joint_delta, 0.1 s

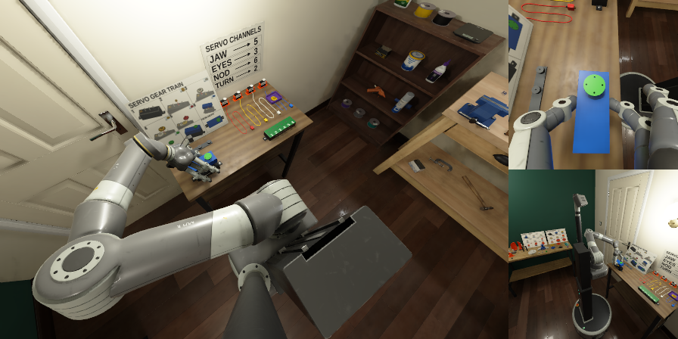R joints -87 68 -73 115 -121 -68 10, 469 113 107, 1 -54 -84, -100 -6 3, 49, tips 0 -38 175, 30 95 176, 0 34 178, -30 94 176. Torso joints 822. Base. Camera -7 123 821, 38 -24 -89, -54 -84 0

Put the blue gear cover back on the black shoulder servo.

R504506510499505509498486t500524493i500500500m500466488r500500500 B500500500
